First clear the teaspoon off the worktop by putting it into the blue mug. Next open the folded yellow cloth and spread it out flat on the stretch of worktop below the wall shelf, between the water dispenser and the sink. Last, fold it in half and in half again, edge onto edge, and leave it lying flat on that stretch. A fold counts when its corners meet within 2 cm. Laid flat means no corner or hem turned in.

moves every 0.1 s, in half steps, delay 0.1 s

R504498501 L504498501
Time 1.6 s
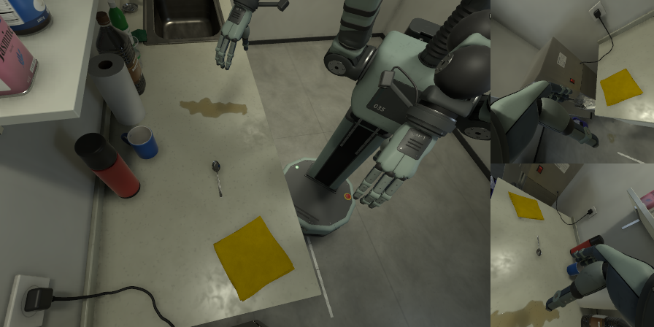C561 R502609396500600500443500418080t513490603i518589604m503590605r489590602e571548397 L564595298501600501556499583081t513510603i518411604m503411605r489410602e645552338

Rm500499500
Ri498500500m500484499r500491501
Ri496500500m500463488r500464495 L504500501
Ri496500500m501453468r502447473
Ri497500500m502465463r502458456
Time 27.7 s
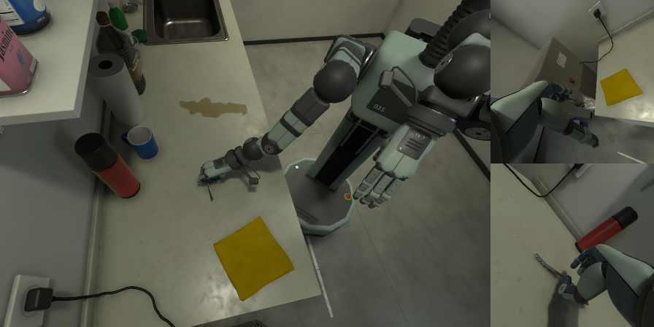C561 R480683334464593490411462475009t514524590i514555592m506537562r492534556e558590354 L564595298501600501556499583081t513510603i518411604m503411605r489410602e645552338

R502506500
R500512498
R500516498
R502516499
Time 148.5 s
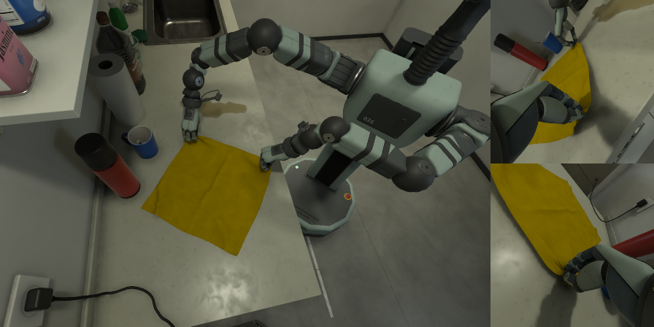C561 R467683382499600499480499402000t514537601i518548604m503549604r489547602e523600406 L533677350500600500600500498000t512469606i517459605m504460606r490462602e615626315

R505462497t500505499i499495499m500498500r500498500
R503464497t501505498i500494498
R503474497i500494498r500498500
Rt501506498m501498500
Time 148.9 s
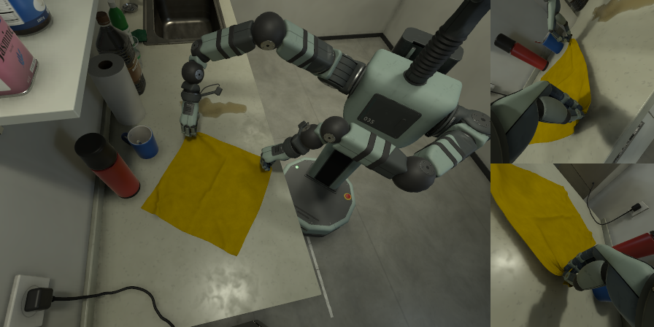C561 R467676381499600499480499402000t513537602i518548605m503548604r489546602e525596406 L533676350500600500600500498000t512469606i517458605m504460606r490462602e615626315

hold
Rr500499500
Ri500493498m500498499
Rt501507497r500499500
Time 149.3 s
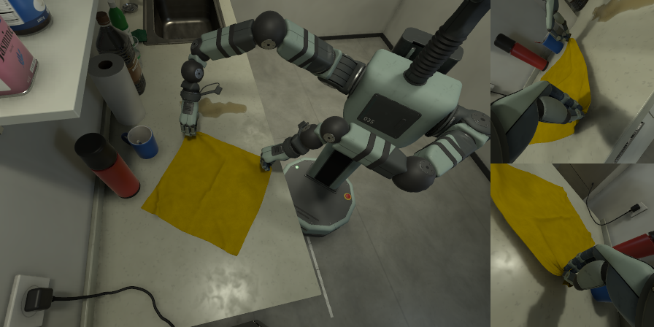C561 R467675381499600499480499402000t513537602i518548605m504547604r489544602e526595406 L533676350500600500600500498000t512469606i517458605m504460606r490462602e615626315

R504490501 L506490501
R506470500 L508468502500498502500
R509448498t501505498i499495498 L512446503500498506500
R511432499 L516432502500500506500e511448497
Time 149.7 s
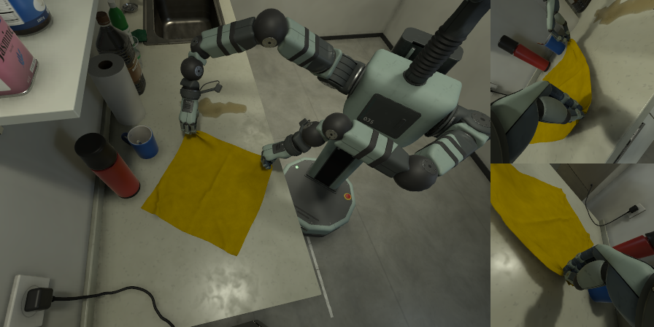C561 R467673380500600499480499402000t513539601i518546604m504546604r489544602e526594406 L533674350500600500600500499000t512469606i517458605m504460606r490462602e615624315

R513426499 L516426502500500506500e517432498
R513424499 L516422504500500506500e516436502
R511424499500502500500 L516422504500498506500e516444504
R509424498 L514422503500498506500e518442509
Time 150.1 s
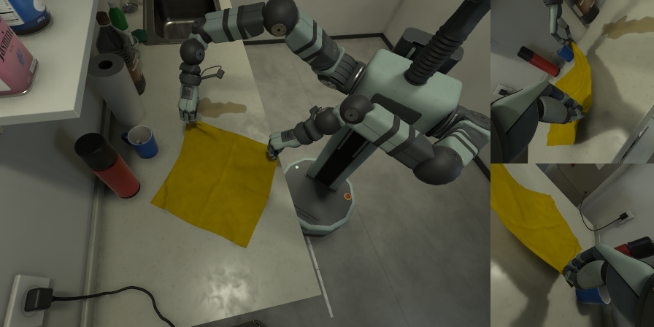C561 R469658380499600499480499402000t513539601i517546604m504546604r489544602e531587408 L535659351495600500600505499000t512469606i517458605m504460606r490462602e619612314

R511424499 L514424503499500506500
R511424499 L516422504499500506500
R510426501 L516424504500498506500e520450511
R510428501 L514428503e521450516
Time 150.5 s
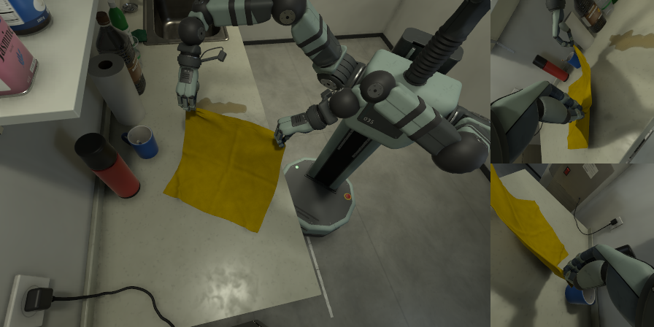C561 R470640379500600499479499402000t513539601i517546604m504546604r489544602e536581411 L538640351490600500600510500000t512469606i517458605m504460606r490462602e623601315

R510430501m500499500 L512430503501500504500e520452518
R510434502498500501500 L511432505500500506500e524454520
R508440502t500494503i500501501m500501501r500497500 L511438505e520460519
R508466502t500496503i500498501m500498501r500499500 L510466502500500502500
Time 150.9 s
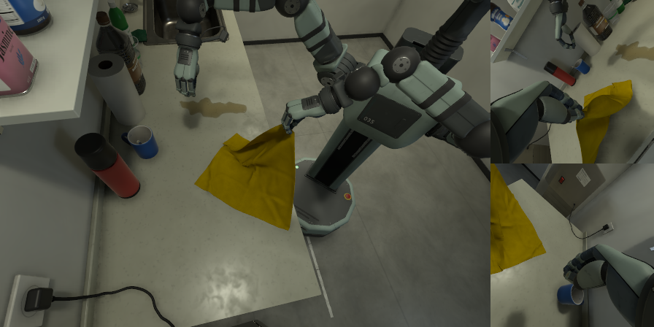C561 R471627379499600498479498402000t513539601i517546604m504546604r489544602e538579417 L539627352487599500599513501000t512469606i517458605m504460606r490462602e628590319

Rt500498503i500497501m500497501r500499500
Rt500501501i500495500m500496501
R502500499t501504499i500496499m500499500
Rt501511496i499492497m500497498
